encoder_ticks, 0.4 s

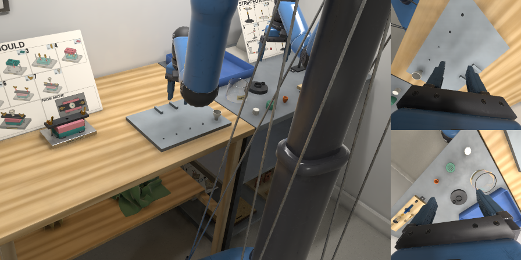R joints 15 12 99 0 -111 2, 486 -325 198, 0 0 -100, 30 96 0, 94. L joints -18 3 95 -1 -98 -30, 436 100 114, 0 1 -100, 74 67 1, 50. Torso joints 845. Base. Camera -693 681 844, 71 -42 -56, -45 -89 10
2220,2182,3177,2050,784,2072,94,1840,2082,3133,2042,928,1711,50,845,0,0,2048

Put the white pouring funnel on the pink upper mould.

2220,2182,3177,2051,784,2072,94,1679,2118,3079,2048,946,1870,50,845,0,0,2048
